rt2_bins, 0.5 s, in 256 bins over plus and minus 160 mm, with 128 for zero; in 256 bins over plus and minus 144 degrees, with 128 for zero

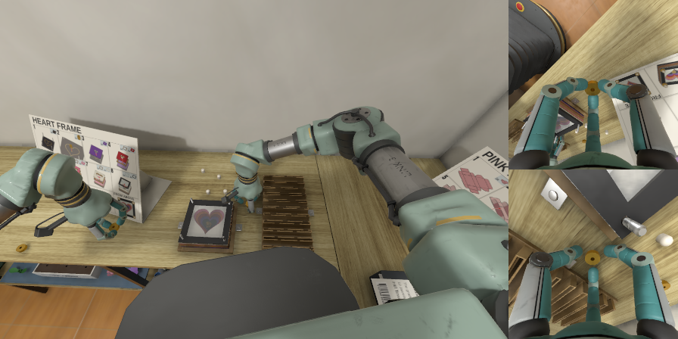R 489 -60 18, 0 0 -100, 100 4 0, 38, tips 0 -27 147, 24 13 147, -23 14 146. L 415 331 129, 0 0 -100, 37 93 0, 18, tips 0 17 146, 16 -9 146, -14 -8 147. Base. Camera 102 -12 668, 63 -11 -76, -17 -98 0

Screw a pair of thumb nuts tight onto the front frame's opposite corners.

0 128 128 128 128 128 128 212 128 135 128 122 125 128 133 125 128 128 128 128 128 128 128 249 129 128 128 127 128 127 128 128 128 128 128 128
